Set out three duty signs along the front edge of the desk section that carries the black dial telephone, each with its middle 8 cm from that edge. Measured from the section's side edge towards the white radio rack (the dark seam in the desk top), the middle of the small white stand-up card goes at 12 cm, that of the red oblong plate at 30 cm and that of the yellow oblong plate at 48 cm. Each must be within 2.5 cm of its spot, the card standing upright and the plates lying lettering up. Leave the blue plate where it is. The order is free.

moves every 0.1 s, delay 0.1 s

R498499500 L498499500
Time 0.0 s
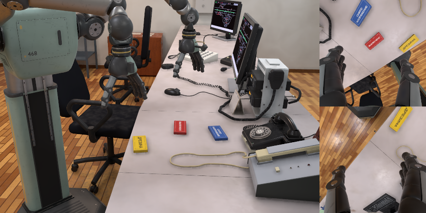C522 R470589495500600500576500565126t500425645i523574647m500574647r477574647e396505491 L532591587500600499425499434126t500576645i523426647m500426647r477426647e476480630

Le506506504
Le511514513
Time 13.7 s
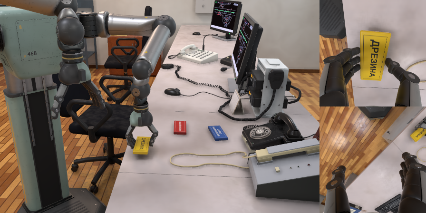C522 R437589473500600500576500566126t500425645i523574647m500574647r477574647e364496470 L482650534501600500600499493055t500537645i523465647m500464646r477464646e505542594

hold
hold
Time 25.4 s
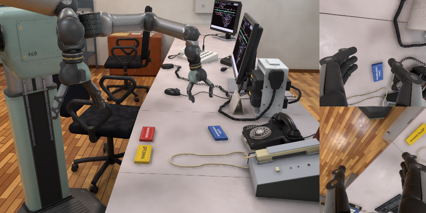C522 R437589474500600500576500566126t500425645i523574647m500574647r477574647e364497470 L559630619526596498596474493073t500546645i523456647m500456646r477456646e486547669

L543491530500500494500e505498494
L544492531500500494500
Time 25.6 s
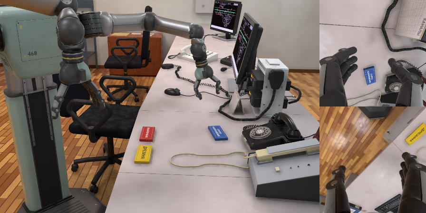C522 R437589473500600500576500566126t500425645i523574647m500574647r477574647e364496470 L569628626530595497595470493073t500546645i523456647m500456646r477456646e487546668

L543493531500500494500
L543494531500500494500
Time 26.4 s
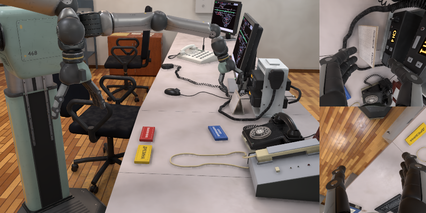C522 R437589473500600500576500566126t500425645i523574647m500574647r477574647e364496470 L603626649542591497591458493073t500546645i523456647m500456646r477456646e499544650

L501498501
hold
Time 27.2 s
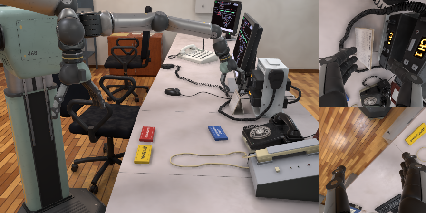C522 R437589473500600500576500566126t500425645i523574647m500574647r477574647e364496470 L604626649542591497590458493073t500546645i523456647m500456646r477456646e499544649

hold
hold
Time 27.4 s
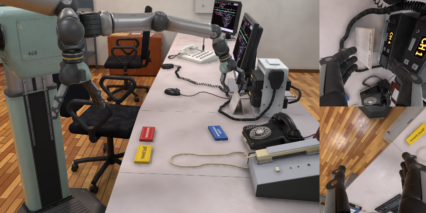C522 R437589473500600500576500566126t500425645i523574647m500574647r477574647e364496470 L603626649542591497590458493073t500546645i523456647m500456646r477456646e499544650

L499505500t500496500i500503500m500504500r500504500
L501512500t500493500i500507500m500507500r500507500
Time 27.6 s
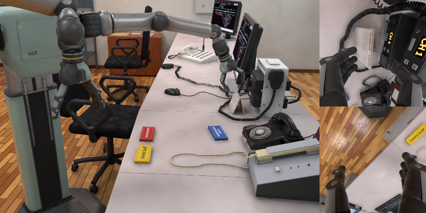C522 R437589473500600500576500566126t500425645i523574647m500574647r477574647e364496470 L604627649542591497590458493072t500546645i523456647m500456646r477456646e499545649

L503517499t500490500i500510500m500510500r500511500
L504519499500499501500t500488500i500512500m500512500r500512500
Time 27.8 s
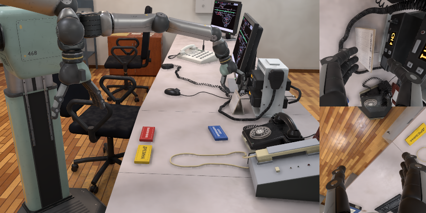C522 R437589473500600500576500566126t500425645i523574647m500574647r477574647e364496470 L605631649542591497590458493062t500541645i523461647m500461646r477461646e500547646

L503520499t500498500i500501500m500501500r500501500
L503519499t500494499i500503500m500503500r500503500
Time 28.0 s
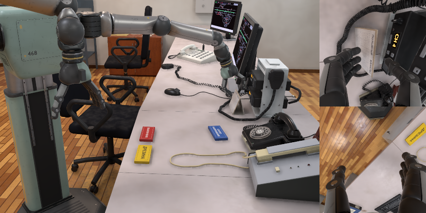C522 R437589473500600500576500566126t500425645i523574647m500574647r477574647e364496470 L606636648541591498591459494051t500536645i523466647m500467646r477467646e502550640

L502516500500499500500t500499500i500502500m500501500
L501512499t500495500i500505500m500505500r500505500
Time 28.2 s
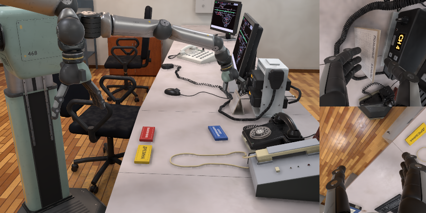C522 R437589473500600500576500566126t500425645i523574647m500574647r477574647e364496470 L607641649541591498591459495051t500535645i523466647m500466646r477466646e503555635

L499505499t500499500i500501500m500501500r500501500
Lt500494499i500503499m500502500r500502500
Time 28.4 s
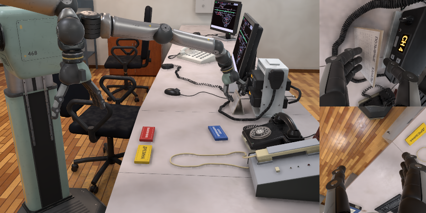C522 R437589473500600500576500566126t500425645i523574647m500574647r477574647e364496470 L607643648540591498591459495047t500533645i523469647m500469647r477469646e504557633

Lt500499500i500502500
Lt500498500i500501500
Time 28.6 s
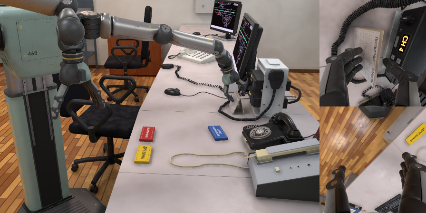C522 R437589473500600500576500566126t500425645i523574647m500574647r477574647e364496470 L607643648541591498591459495045t500531644i523469646m500469647r477469646e504557633

Lt500494500i500504500m500504500r500504500
Lt500499500i500501500m500502500r500502500
Lt500496500i500503500m500503500r500502500
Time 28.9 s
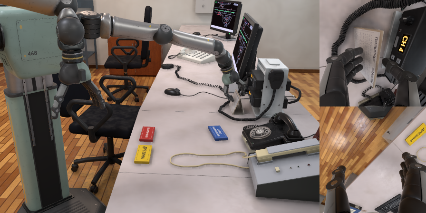C522 R437589473500600500576500566126t500425645i523574647m500574647r477574647e364496470 L607643648541591498591459495041t500529645i523471647m500470647r477470646e504557633

Lt500502500i500499500m500500501
Lm500499500
L496498500i500499500m500499500
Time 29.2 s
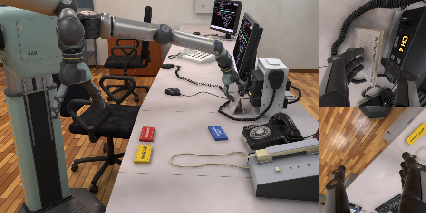C522 R437589473500600500576500566126t500425645i523574647m500574647r477574647e364496470 L607643648541591498591459495041t500529645i523471647m500471647r477471646e504557633

hold
hold
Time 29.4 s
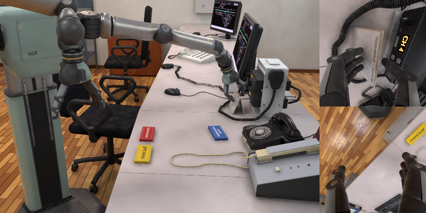C522 R437589473500600500576500566126t500425645i523574647m500574647r477574647e364496470 L607643648541591498591459495042t500530645i523471647m500471647r477471646e503557634

Lt500497500i500503500m500504500r500503500
Lt500493500i500507500m500507500r500506500
Lt500490500i500510500m500511500r500509500
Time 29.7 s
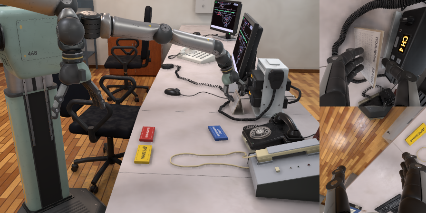C522 R437589473500600500576500566126t500425645i523574647m500574647r477574647e364496470 L607643648541591498591459495040t500529645i523472647m500472647r477473646e503557634

Lt500489500i500512500m500512500r500511500
Lt500489500i500512500m500512500r500511500
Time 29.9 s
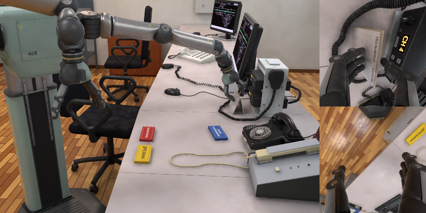C522 R437589473500600500576500566126t500425645i523574647m500574647r477574647e364496470 L607643648541591498591459495032t500526645i523476647m500476647r477476646e503557634

Lt500499500i500501500m500501500r500500501
Lt500496498i500501499m500502498r500501499
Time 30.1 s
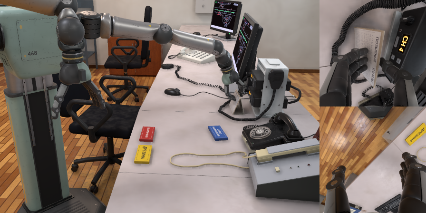C522 R437589473500600500576500566126t500425645i523574647m500574647r477574647e364496470 L607643648541591498591459495019t500520645i523484647m500483647r477483647e503557634

Lt500491496i500502498m500504497r500502498
Lt500488496i500505498m500506498r500505498
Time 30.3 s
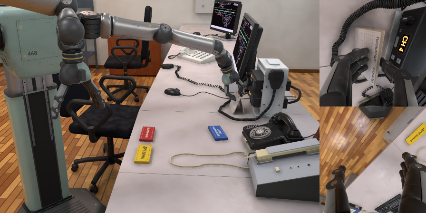C522 R437589473500600500576500566126t500425645i523574647m500574647r477574647e364496470 L607643648541591498591459495019t500520644i523483646m500483646r477482646e503557634

Lt500490497
L495495500
